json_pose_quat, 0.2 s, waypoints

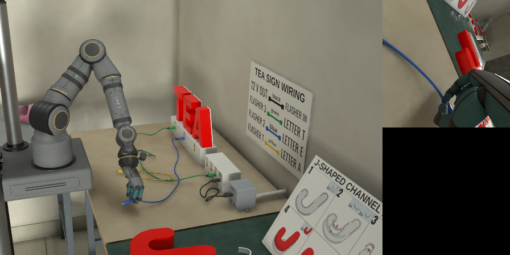R 281 -213 29, -25 -6 -97, 23 -97 0, 0, tips 15 30 90, 16 45 92, 6 36 54. Base. Camera -7 -1552 839, 32 87 -37, 94 -33 2
{"arm": {"position": [0.281, -0.213, 0.029], "rotation": [0.017, 0.985, 0.116, -0.127], "gripper": 0.000, "thumb": [0.015, 0.030, 0.090], "index": [0.016, 0.045, 0.092], "middle": [0.006, 0.036, 0.054]}, "base": [0.000, 0.000, 0.000]}

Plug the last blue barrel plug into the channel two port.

{"arm": {"position": [0.321, -0.186, 0.059], "rotation": [0.035, 0.960, 0.244, -0.131], "thumb": [0.015, 0.035, 0.088], "index": [0.017, 0.040, 0.089], "middle": [0.006, 0.037, 0.053]}}
